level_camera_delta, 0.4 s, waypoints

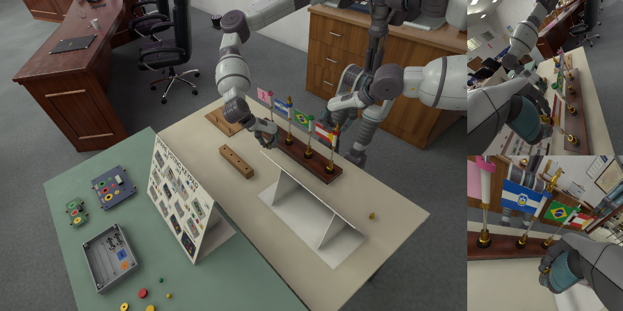R 26 876 859, -3 100 0, 100 3 0, 2, tips 22 49 152, 33 71 154, 9 71 154. L 289 723 766, -1 100 0, 92 1 -39, 24, tips 21 -36 153, 34 -79 154, 9 -81 154. Base. Camera 1017, -10 73 68, 99 14 0

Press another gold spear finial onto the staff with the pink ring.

R510431565499536498498t501514495i498492497m500493497 L500470500500499499501t501501500i500498500m500500499 B500500500
